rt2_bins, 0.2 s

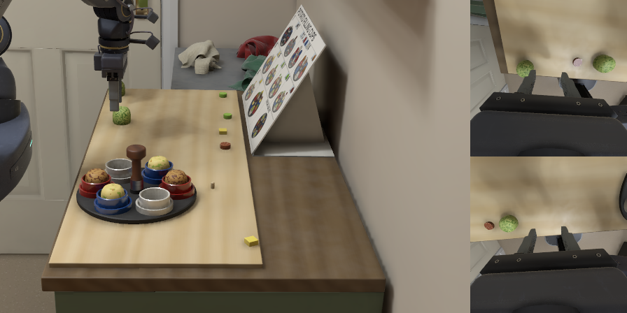R 360 145 104, -1 -1 -100, -1 -100 1, 51. L 347 407 97, 0 0 -100, -1 -100 0, 51. Base. Camera 532 -1518 682, 6 92 -39, 100 -5 3

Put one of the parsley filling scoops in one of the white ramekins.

0 129 167 125 128 128 128 137 121 158 124 128 128 128 136 128 128 128
